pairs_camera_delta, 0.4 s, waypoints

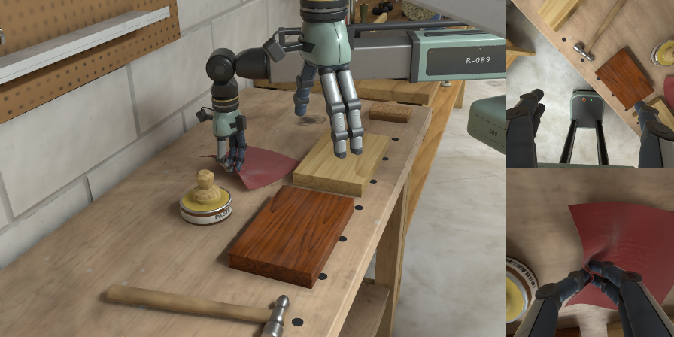R -50 -6 1252, 7 87 48, 49 -45 75, 0, tips 0 -6 146, 12 6 147, -12 6 147. L 97 -62 746, 5 88 47, -34 -43 84, 126, tips 0 75 145, 12 -74 147, -12 -74 147. Camera 615, -5 -88 -47

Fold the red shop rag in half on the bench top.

R: position x=-1 y=+2 z=-4 rotation rx=-0.1 ry=-1.9 rz=-1.1 thumb thumb_x=+0 thumb_y=+16 thumb_z=-7 index index_x=+0 index_y=-11 index_z=-5 middle middle_x=+0 middle_y=-12 middle_z=-6 | L: position x=+0 y=+0 z=+0
